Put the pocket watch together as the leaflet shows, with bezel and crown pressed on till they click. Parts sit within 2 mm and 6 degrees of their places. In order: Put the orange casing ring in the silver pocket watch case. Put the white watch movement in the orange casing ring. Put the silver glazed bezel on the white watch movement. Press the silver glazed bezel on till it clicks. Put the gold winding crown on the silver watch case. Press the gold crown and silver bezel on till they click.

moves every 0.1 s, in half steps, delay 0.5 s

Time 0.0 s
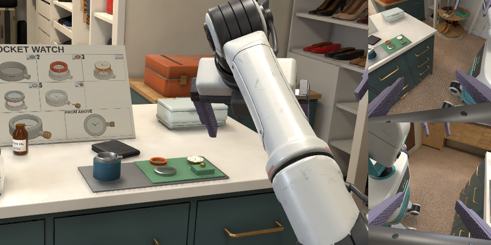C516 R608562521446566448432502574128e692576564 L533564456525568569596489475128e541564355

hold
B501500497
B502500489
B505500479
B507500468
B510500457
L501500502 B512499448
R503500501 B514499441
B515499434
L501500502 B516499428
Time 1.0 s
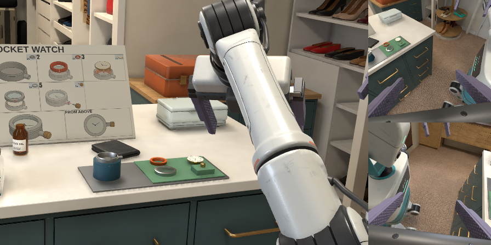C516 R611562523443566451436502577128e695576562 L532564461528568568595490471128e538564359

B517499424
B517499422
B518499421
B518498422
B517498424
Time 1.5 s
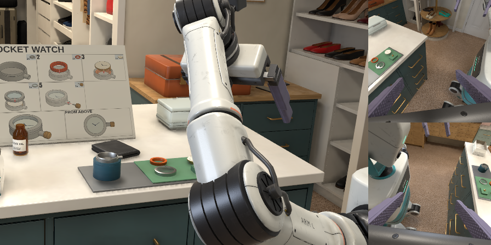C516 R624562531434566464454502589128e713576552 L534564487542568560587489451128e518564384

L500500500 B516499427
B515499432
B514499439
B512500447
B510500455
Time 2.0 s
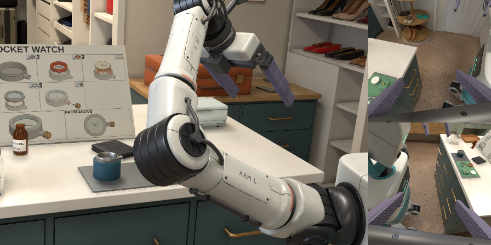C516 R643562536426566485482502598128e735576530 L545564521558568545568489428128e499563427

B508500465
L499500498 B506500475
R498500501 B503500486
L497500499
hold
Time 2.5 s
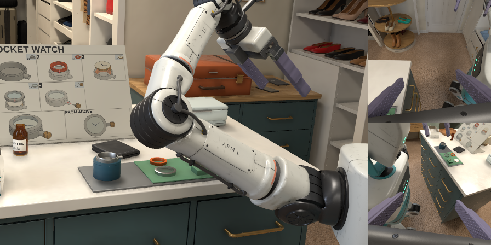C516 R659562536425566503505502600128e748576508 L560564545567568530550489414128e494563466

hold
hold
L485508511496488502460
L467516520493474503460
L455524527490462502460
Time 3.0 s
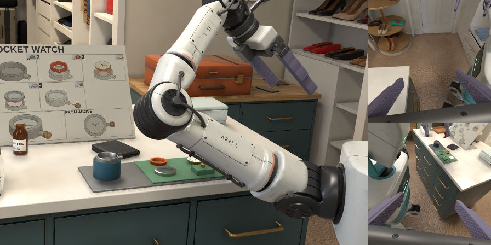C516 R663562536425566507512502599128e751576500 L565564550569568526544489411128e494564479

L445528535488454503500
L437532541487448505460
L433536542483444507464
L430536541483442507500
L429536542485442506500e522476485
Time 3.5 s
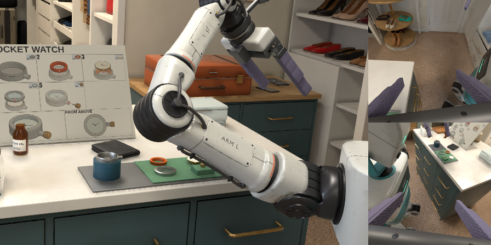C516 R663562536425566507512502599128e751576500 L560566553564570532555487418127e494564476

L429536542485442506500e507488506
L429538542485442506500e503486518
L429538542485442506500e509476522
L430536540485442506500e508476531
L430534540485442506500e503480544
